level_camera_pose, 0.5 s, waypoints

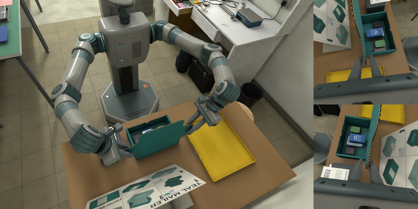R -70 752 272, 43 89 18, 40 0 -92, 24. L 198 752 386, -43 88 -19, -40 1 92, 24. Base. Camera 897, 5 82 57, 100 -7 0
R482688318543589518540500408024 L549688346457588481460501592024 B500500500

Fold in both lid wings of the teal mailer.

R483688319544588518539500408000 L548688346457588481460500592000
